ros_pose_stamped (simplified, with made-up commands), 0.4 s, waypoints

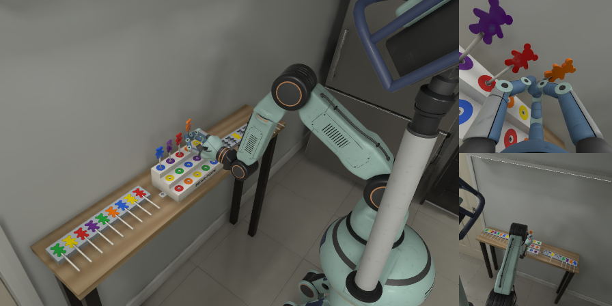R 643 102 145, 100 4 1, 4 -90 43, 1, tips 0 -7 146, -7 -1 133, -8 7 146. Base. Camera -58 828 908, 44 -63 -64, -77 -63 9
pose: {position: {x: 0.6429, y: 0.1024, z: 0.1453}, orientation: {x: 0.684, y: 0.172, z: 0.695, w: 0.144}}
gripper: {position: 0.0008}
thumb: {thumb_x: 0.0000, thumb_y: -0.0074, thumb_z: 0.1458}
index: {index_x: -0.0069, index_y: -0.0013, index_z: 0.1334}
middle: {middle_x: -0.0080, middle_y: 0.0072, middle_z: 0.1461}
base: {forward: 0.0000, left: 0.0000, turn_left: 0.000}

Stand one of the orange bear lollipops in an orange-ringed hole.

pose: {position: {x: 0.6408, y: 0.1018, z: 0.1375}, orientation: {x: 0.688, y: 0.173, z: 0.690, w: 0.143}}
gripper: {position: 0.0000}
thumb: {thumb_x: 0.0000, thumb_y: 0.0043, thumb_z: 0.1392}
index: {index_x: -0.0060, index_y: -0.0036, index_z: 0.1338}
middle: {middle_x: 0.0018, middle_y: -0.0023, middle_z: 0.1391}
